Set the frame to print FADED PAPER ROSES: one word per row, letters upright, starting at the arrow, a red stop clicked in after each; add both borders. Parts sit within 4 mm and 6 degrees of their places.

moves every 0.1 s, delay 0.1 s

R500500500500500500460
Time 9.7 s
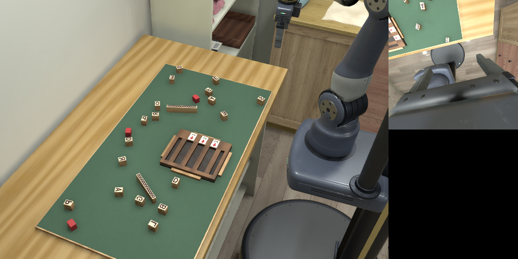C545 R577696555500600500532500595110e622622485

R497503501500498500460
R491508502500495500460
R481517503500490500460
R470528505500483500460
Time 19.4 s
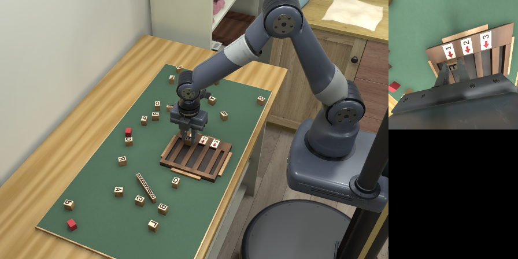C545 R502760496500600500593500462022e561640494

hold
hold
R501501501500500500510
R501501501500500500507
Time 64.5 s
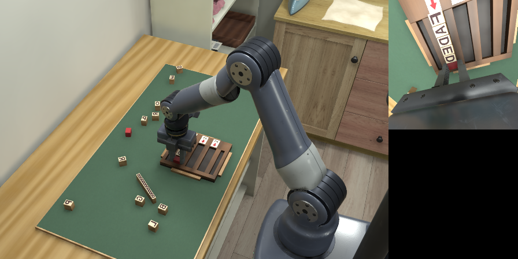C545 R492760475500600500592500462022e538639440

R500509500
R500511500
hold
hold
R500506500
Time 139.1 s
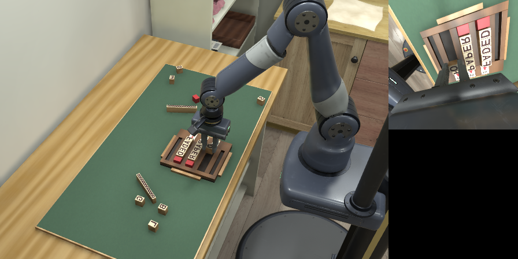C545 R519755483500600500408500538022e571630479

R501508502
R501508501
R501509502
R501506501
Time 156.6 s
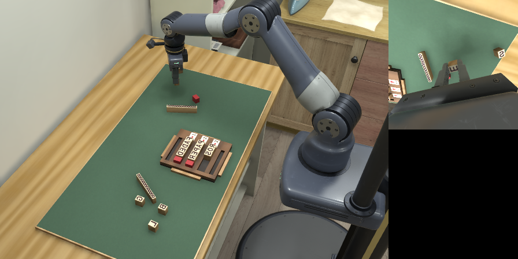C545 R489748560500600500482500598022e552656518

R520499437499479499500
R520499437499479499500
R519499436499479500500
R519500436500479500500
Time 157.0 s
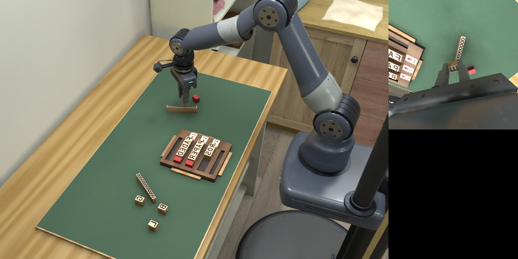C545 R498748532500600500452500588022e559641503

R519500437500479500500
R519499436499479500500
R519499436499479499500
R518500438499479499500
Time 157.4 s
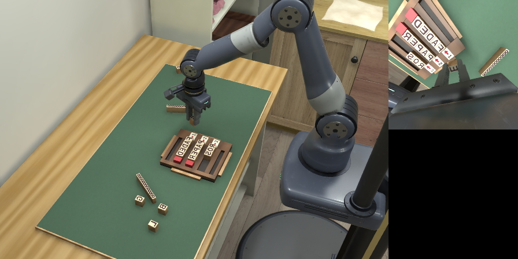C545 R506748504500600500427499568022e566633490

R517502440499480500500
R516504445499481500500
R513506458500486500500
R508509472500491500500
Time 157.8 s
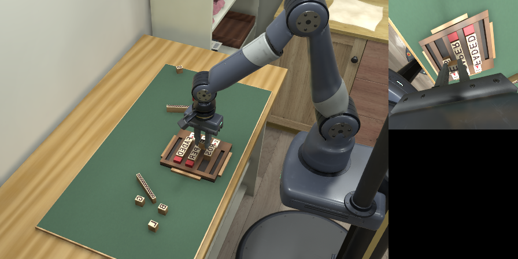C545 R514749479500600500410500544022e572630479

R504510485499495500500
R501510495
R501508500
R500505501
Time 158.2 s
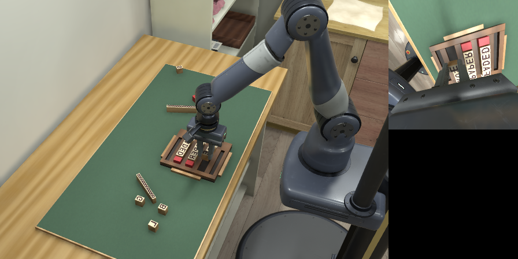C545 R515754474500600500408500538022e570630476

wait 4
R501500501
hold
R501500501
hold
hold
hold
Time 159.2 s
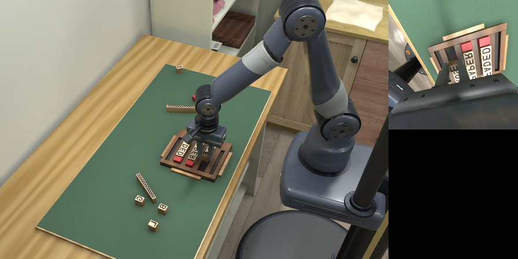C545 R515755474500600500408500538022e569631476

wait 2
R501503502
R502507504
R502508503
R501508502
R501508501
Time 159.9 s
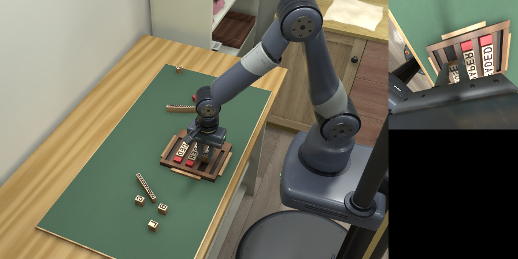C545 R515757475500600500408500538022e567632476

R501508501
R501505501
hold
hold
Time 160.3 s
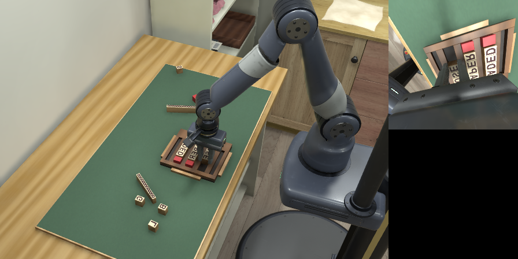C545 R515760475500600500408500538022e565633476

R501501501500500500510
R501501501500500500507
hold
hold
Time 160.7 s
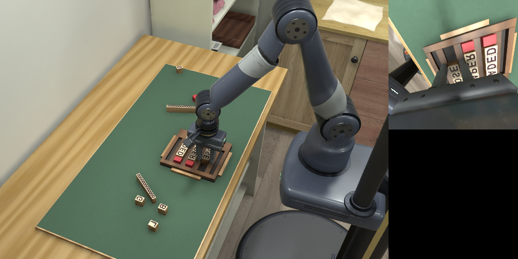C545 R516760475500600500408500538029e565633476

R500496500
R500489500
R500483504500499500500
R499478511500498500500
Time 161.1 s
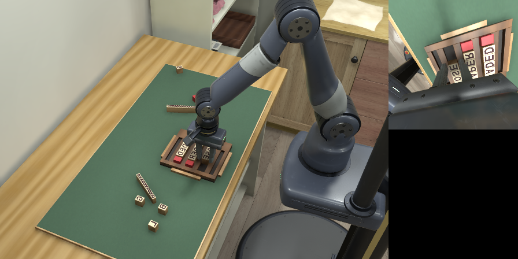C545 R515757475500600500408500538029e566632476

R497480523500497500505
R495488536500495500500
R492495548500492500500
R490498557500491500500
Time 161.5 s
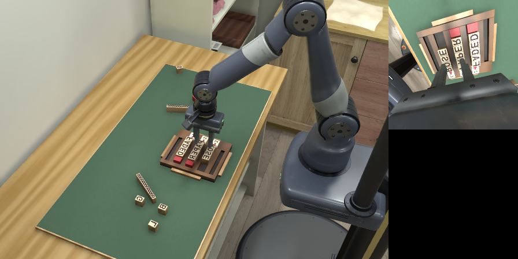C545 R513751487500600500405500532034e571630480

R490499561501491500500
R489500562501490500500
R489500561500490500500
R489500562500490500500
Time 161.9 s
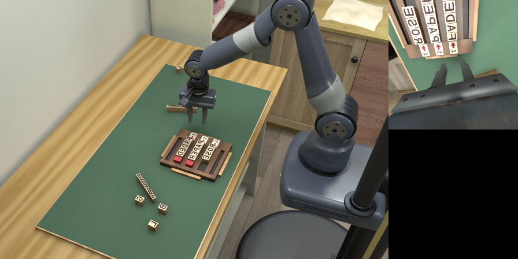C545 R508750513500600499402500518034e567633491

R490500561501490500500
R490500561501490500500
R490500561501490500500
R490500561501491500500
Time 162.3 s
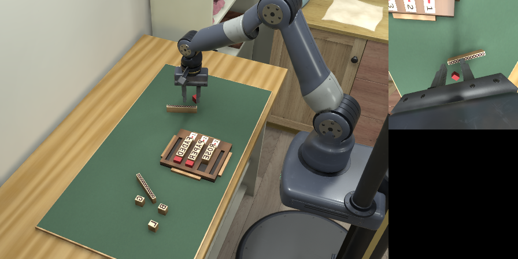C545 R503751540500600499400500503034e561640504

R489499560501491500500
R489499560501490501500
R490500560500490501500
R490501560500491500500
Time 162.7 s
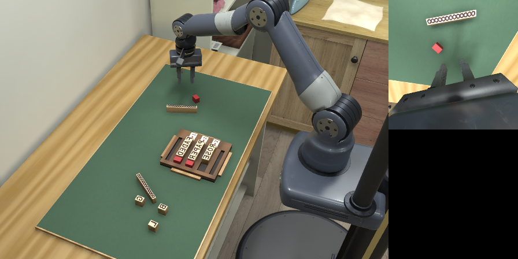C545 R497750566500600500401500488034e557651518

R489503559501491500500
R490505556501491501500
R492506547501493501500
R494508535501495500500
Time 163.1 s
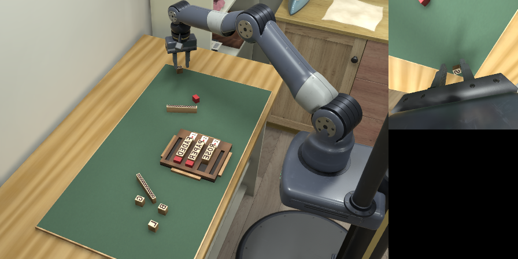C545 R492753591500600499403500475034e552670533

R496507520501497500500
R498505508
R500502502501499501500
hold
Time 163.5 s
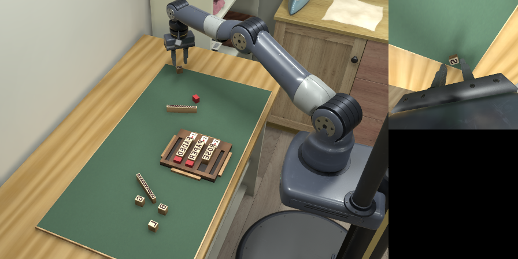C545 R491756599500600500404500471034e549684540

R500499499
hold
hold
hold
hold
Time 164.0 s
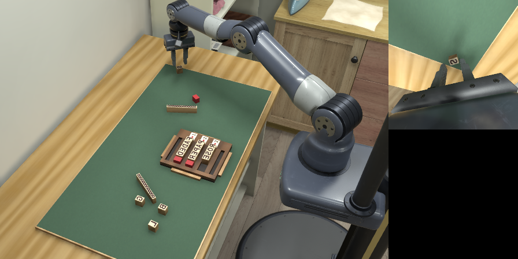C545 R491756599500600500405500470034e549684539

R501499498
hold
hold
hold
R501502498
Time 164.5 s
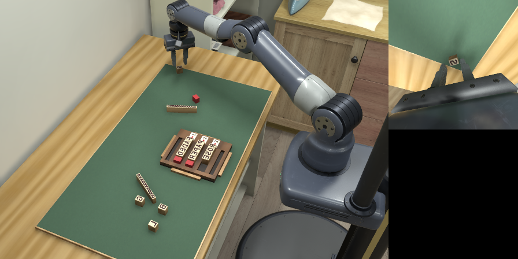C545 R491756599500600500405500470034e550683539

R501505497500499500500
R500505496500498500500
R500506496500498500500
R500509497
